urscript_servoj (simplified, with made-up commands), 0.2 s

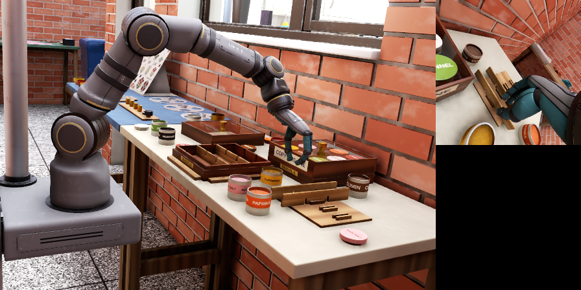R joints 35 23 31 90 -52 64 89, 518 -174 891, 0 0 -100, 27 -96 0, 18, tips 13 24 105, 17 55 105, 3 55 105. Torso joints 400. Base. Camera -149 -1016 1175, 46 85 -25, 89 -45 9
servoj([0.6030, 0.3948, 0.5345, 1.5756, -0.9050, 1.1214, 1.5455])
rq_move(199)
set_thumb([0.013, 0.024, 0.105])
set_index([0.017, 0.055, 0.105])
set_middle([0.003, 0.055, 0.105])
set_torso([0.400])
set_base([0.000, 0.000, 0.0000])

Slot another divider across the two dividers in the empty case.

servoj([0.5430, 0.5184, 0.4776, 1.4094, -0.9190, 1.2638, 1.6730])
rq_move(198)
set_middle([0.003, 0.054, 0.105])
